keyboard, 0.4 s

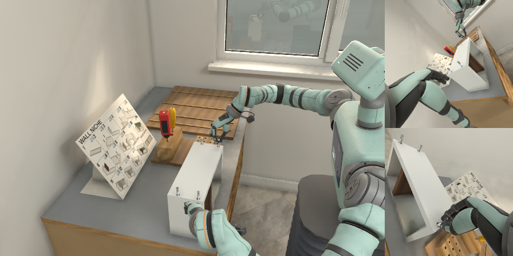R 92 696 1037, -3 100 0, -99 -3 -12, 0, tips 13 33 104, 20 46 105, 5 45 105. L -3 678 592, -9 97 24, 34 26 -90, 81, tips 12 10 103, 20 -89 104, 5 -90 106. Base. Camera 912, -1 52 85, 100 2 0

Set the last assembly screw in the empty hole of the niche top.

R> z2 thumb 0 -3 1 index 0 2 0 middle 0 1 0
